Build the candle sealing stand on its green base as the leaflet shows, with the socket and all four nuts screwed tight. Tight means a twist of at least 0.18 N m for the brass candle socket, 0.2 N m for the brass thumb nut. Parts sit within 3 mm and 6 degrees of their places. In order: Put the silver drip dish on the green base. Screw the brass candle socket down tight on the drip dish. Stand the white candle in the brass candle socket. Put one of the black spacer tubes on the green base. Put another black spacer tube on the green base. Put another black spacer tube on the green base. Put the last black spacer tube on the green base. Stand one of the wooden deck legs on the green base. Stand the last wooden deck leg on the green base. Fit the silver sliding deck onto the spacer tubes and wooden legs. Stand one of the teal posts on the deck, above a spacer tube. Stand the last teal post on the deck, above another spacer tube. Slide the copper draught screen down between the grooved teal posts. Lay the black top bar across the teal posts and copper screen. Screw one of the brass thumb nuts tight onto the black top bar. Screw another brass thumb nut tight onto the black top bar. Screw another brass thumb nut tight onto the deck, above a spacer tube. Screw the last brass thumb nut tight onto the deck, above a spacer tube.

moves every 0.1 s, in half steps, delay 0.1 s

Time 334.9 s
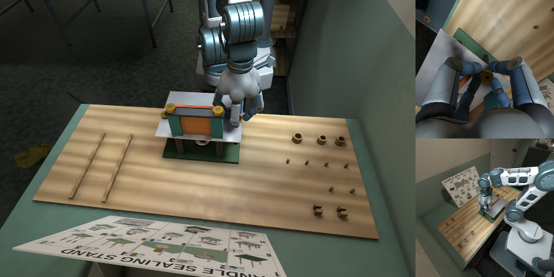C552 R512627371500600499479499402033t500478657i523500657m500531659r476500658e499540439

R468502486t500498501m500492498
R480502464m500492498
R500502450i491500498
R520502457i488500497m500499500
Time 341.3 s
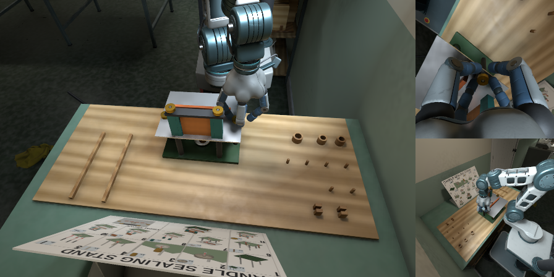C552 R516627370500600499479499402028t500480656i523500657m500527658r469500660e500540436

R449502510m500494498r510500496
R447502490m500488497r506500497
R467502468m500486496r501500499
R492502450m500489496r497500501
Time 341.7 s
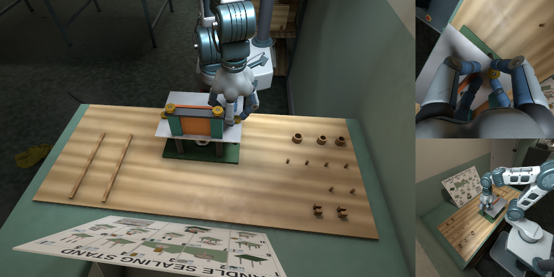C552 R509627371500600500481500402033t500475658i531500659m500527658r481500655e497540439

R509502448i490500497m500495498r495500502
R529500470i488500496m500501500
R550500489t500506499i491500497m500504502
R552502506t500511498i498500500
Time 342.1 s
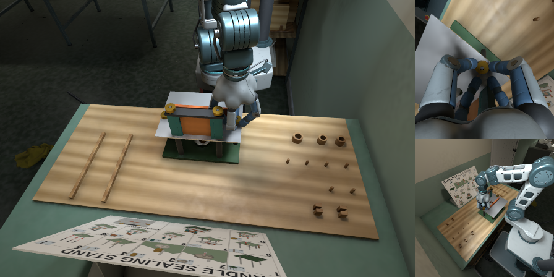C552 R513627364500600501480501402034t500468660i522500657m500521656r477500657e500539430

R533502529t500512497i502500501
R510502546t500508497r507500498
R489502544t500501499r513500497
R478500515500494500500t500497500r513500496
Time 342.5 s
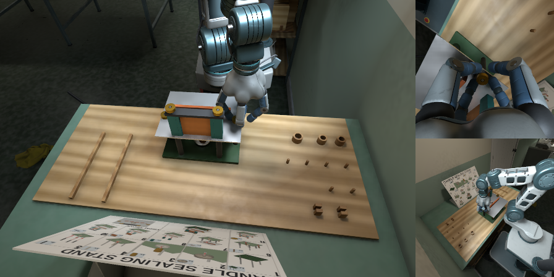C552 R516627370500600499480499402030t500480656i523500657m500528659r471500659e499540437

R476502489503482500500t500496501i501500500m500495498r511500497
R482502481503474500500m500492497r508500497
R493502487500470500500m500493497
R500500494500470500500m500495498r503500499
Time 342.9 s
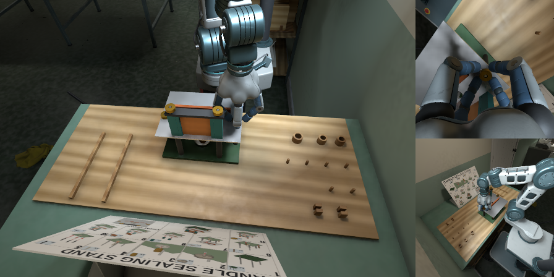C552 R512627368500600500493500400030t500476657i524500657m500525658r479500657e498539435

R501500499500470500500m500499500
R501502499500476500500m500500501r502500499
Rm500501501
Rr501500499
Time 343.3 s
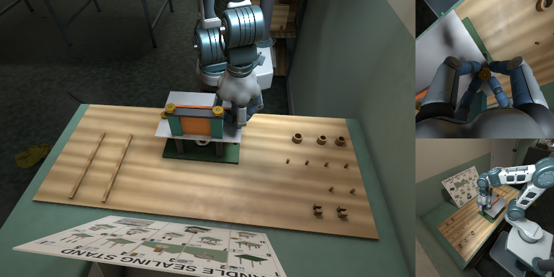C552 R512628368500600500512500401028t500476657i524500657m500523657r479500657e497539434

R500500500500500500500
Rr499500500
Rt500505500i495500500m500495500
Rr498500501
Rt500505500i495500500m500494500
Rt500501500i499500500m500498500
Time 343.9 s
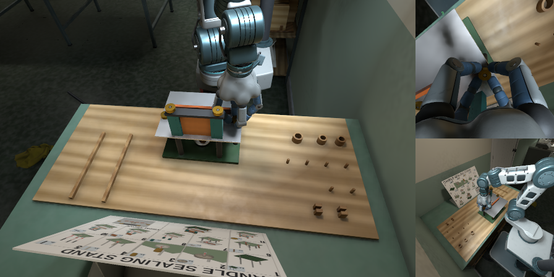C552 R512628368500600500512500401023t500479658i521500658m500521658r478500657e496539434

Rt500511495i484500492m500482491r515500493
Rt500521487i469500480m500468479r530500482
Rt500528481i460500469m500458467r538500472
Rt500527482i461500471m500459469r536500474
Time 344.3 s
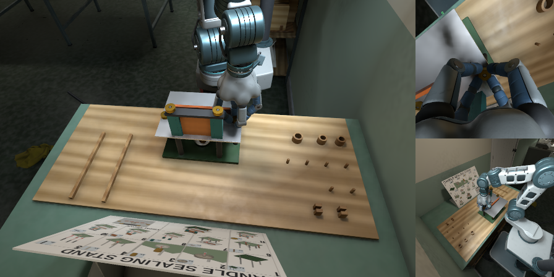C552 R512628368500600500512500401019t500481657i518500657m500519657r480500656e496539434

Rt500526483
R500498500
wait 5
R500496500
hold
hold
R500496500500520500500
R500496500500538500500
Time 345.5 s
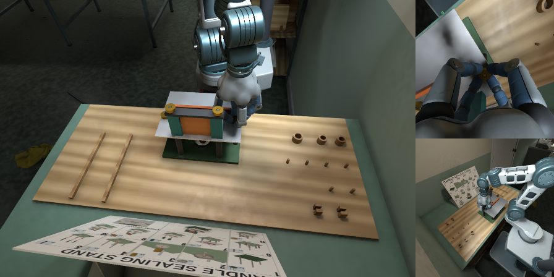C552 R512628368500600500511500401018t500482656i518500656m500519657r481500655e497539434

R500496500500548500500
R500496500500548500500
R500496500500548500500
R500496500500546500500
